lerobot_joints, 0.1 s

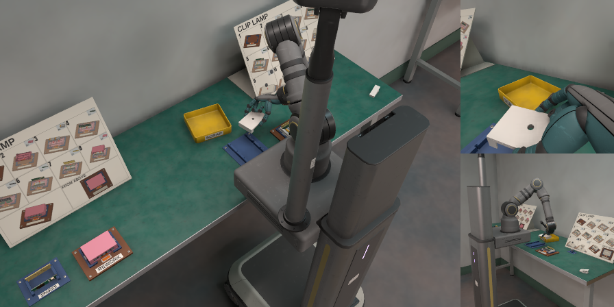R joints 11 46 -33 127 -92 -79 72, 351 -45 86, -13 70 -70, 98 19 1, 35, tips 13 8 104, 13 73 106, 5 38 53. Torso joints 578. Base. Camera -496 701 1252, 51 -39 -77, -61 -79 -1
{"j1.pos": 10.8, "j2.pos": 45.7, "j3.pos": -32.5, "j4.pos": 127.3, "j5.pos": -91.5, "j6.pos": -79.1, "j7.pos": 71.7, "grip.pos": 44, "thumb_x.pos": 12.9, "thumb_y.pos": 7.8, "thumb_z.pos": 104.4, "index_x.pos": 13.2, "index_y.pos": 73.3, "index_z.pos": 105.6, "middle_x.pos": 5.2, "middle_y.pos": 37.6, "middle_z.pos": 52.7, "t1.pos": 578.4, "forward.pos": 0.0, "left.pos": 0.0, "turn_left.pos": 0.0}

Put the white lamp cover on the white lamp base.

{"j1.pos": 19.4, "j2.pos": 49.7, "j3.pos": -36.3, "j4.pos": 124.8, "j5.pos": -95.2, "j6.pos": -84.2, "j7.pos": 68.8, "grip.pos": 24, "thumb_x.pos": 13.6, "thumb_y.pos": 18.3, "thumb_z.pos": 103.6, "index_x.pos": 13.8, "index_y.pos": 63.5, "index_z.pos": 105.5, "middle_x.pos": 5.2, "middle_y.pos": 37.6, "middle_z.pos": 52.6, "t1.pos": 578.4, "forward.pos": 0.2, "left.pos": 0.0, "turn_left.pos": 0.0}
